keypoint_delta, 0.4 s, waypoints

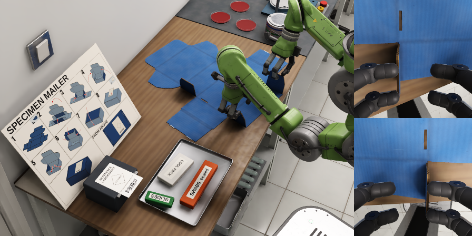R 350 1061 1222, -21 95 -22, 64 30 70, 34, tips 18 -26 130, 18 23 128, -18 23 128, -18 -26 130. L 209 1061 1066, 21 95 23, 64 -31 70, 34, tips 18 26 130, 18 -24 128, -18 -24 128, -18 26 129. Base. Camera 1129, 0 72 69, 100 0 0

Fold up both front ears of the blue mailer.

R480510479517506514475488469t500515495i500482494m500482494r500520493 L519509521485506483528487529t500485496i500518494m500518494r500480494 B500500500
